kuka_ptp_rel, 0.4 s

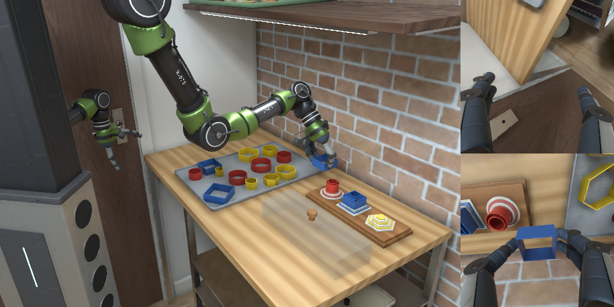R joints 41 18 82 -41 -90 -81, 447 -637 110, 18 -20 -96, 74 67 0, 55, tips 0 -37 145, 12 36 147, -12 36 147. L joints -18 -8 112 4 -108 -3, 457 78 100, 53 -27 -80, -76 27 -60, 126, tips 0 75 145, 12 -74 147, -12 -74 147. Torso joints 769. Base. Camera -713 -603 682, 88 21 -43, 21 -98 -4

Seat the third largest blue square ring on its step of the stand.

R: PTP_REL {A1 10.37, A2 -2.36, A3 4.96, A4 2.58, A5 4.48, A6 -8.98}
R: GRIP(41.1)
